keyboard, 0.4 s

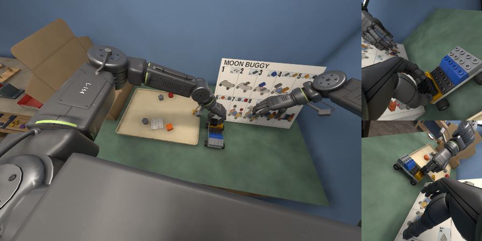R 374 445 291, 0 100 0, -99 0 12, 80, tips 13 -7 104, 18 85 106, 3 85 106, -11 86 102, -23 83 88. L 163 500 298, 0 100 -2, -99 0 15, 26, tips 12 -19 104, 20 -57 105, 6 -57 105, -8 -36 47, -18 -36 42. Camera 574, 0 86 52, 100 0 0

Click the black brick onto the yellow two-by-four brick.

L> a1 r2 w1 k1 q1 x15
